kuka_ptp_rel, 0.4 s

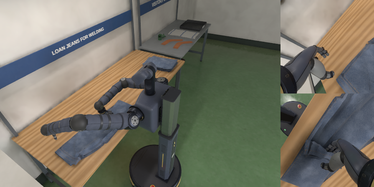R joints 84 -12 -95 77 85 -100 0, 389 87 58, 0 -78 -62, 0 62 -78, 47, tips 15 16 125, 21 78 125, 4 77 125, -12 78 122, -27 79 109. L joints -34 129 -5 80 2 31 113, 576 500 153, 8 -3 -100, -94 34 -9, 60, tips 15 -10 124, 24 -84 125, 6 -84 125, -10 -40 66, -21 -39 60. Torso joints 621. Base. Camera -436 824 1184, 44 -64 -63, -84 -54 -4

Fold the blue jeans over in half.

R: PTP_REL {A1 -0.24, A2 0.26, A3 0.66, A4 0.29, A5 -0.24, A6 1.00, A7 -0.03}
R: GRIP(45.8)
